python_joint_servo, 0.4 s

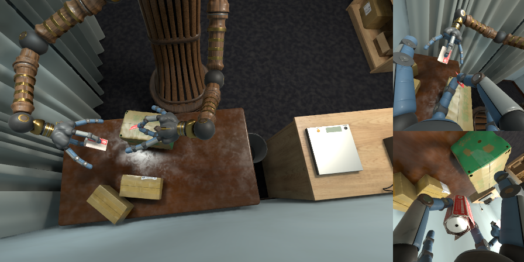R joints 73 74 -81 85 117 -77 -80, 720 -415 300, 20 71 -67, -3 69 72, 42, tips 0 -32 178, 115 0 177, 0 30 178, -116 0 177. L joints -6 47 -9 83 81 -99 103, 706 -162 422, -23 -92 -33, -48 -19 85, 0, tips 0 7 178, 126 0 172, 1 -9 179, -126 0 172. Torso joints 342. Camera 995 40 1267, -28 3 -96, 10 99 0
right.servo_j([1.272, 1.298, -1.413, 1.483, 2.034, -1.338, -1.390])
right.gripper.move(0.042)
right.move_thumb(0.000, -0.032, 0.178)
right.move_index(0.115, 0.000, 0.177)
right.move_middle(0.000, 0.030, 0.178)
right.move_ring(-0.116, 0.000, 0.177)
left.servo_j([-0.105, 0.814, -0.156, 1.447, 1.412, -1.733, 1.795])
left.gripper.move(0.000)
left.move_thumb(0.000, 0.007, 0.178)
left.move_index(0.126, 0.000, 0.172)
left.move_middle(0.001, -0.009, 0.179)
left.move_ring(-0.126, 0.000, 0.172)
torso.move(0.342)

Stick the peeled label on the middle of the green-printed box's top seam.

right.servo_j([1.166, 1.410, -1.462, 1.272, 1.916, -1.465, -1.612])
right.gripper.move(0.027)
right.move_thumb(0.000, -0.011, 0.167)
right.move_index(0.116, 0.000, 0.176)
right.move_middle(-0.001, 0.003, 0.163)
right.move_ring(-0.115, 0.000, 0.177)
left.servo_j([-0.093, 0.777, -0.159, 1.486, 1.400, -1.747, 1.870])
left.move_thumb(-0.001, 0.004, 0.176)
left.move_middle(0.001, -0.005, 0.177)
left.move_ring(-0.126, 0.000, 0.171)
torso.move(0.343)
